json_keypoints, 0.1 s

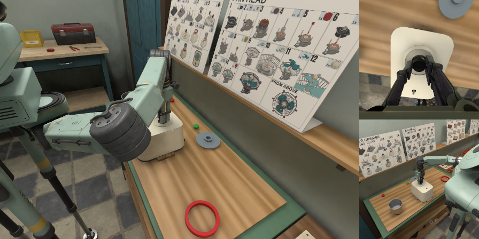R 614 6 169, 0 0 -100, 18 -98 0, 30. Base. Camera 365 -591 615, 40 71 -58, 88 -47 3
{"arm": {"points": [613.9, 5.7, 288.6, 609.9, 30.1, 168.6, 618.8, -18.6, 168.6]}, "base": [0.0, 0.0, 0.000]}

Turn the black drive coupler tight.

{"arm": {"points": [613.8, 4.9, 288.6, 620.9, 25.6, 168.6, 607.3, -16.1, 168.6]}, "base": [0.0, -0.1, 0.000]}
